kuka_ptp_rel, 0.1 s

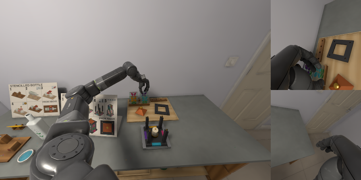R joints 118 32 -60 99 83 -115 63, 418 -127 521, 0 0 -100, 100 0 0, 96, tips 15 -12 123, 21 106 124, 4 106 125, -13 107 122, -28 104 102. L joints 67 71 -48 95 75 -72 13, 516 417 252, 0 0 -100, -99 13 0, 23, tips 15 -28 124, 23 -65 126, 6 -66 125, -10 -40 66, -21 -39 59. Torso joints 298. Base. Head 44 31. Camera 75 64 630, 59 59 -54, 70 -72 -2

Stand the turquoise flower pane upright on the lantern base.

L: PTP_REL {A1 -0.23, A2 -1.75, A3 -0.72, A4 -1.84, A5 -4.32, A6 -0.12, A7 5.28}
L: GRIP(17.5)
L: SET_thumb({thumb_x -0.9, thumb_y 6.3, thumb_z 2.0})
L: SET_index({index_x 0.0, index_y -1.8, index_z 1.0})
L: SET_middle({middle_x 0.0, middle_y -2.1, middle_z 1.0})
L: SET_ring({ring_x 0.0, ring_y 1.0, ring_z 1.0})
L: SET_little({little_x 1.0, little_y 0.0, little_z 1.0})
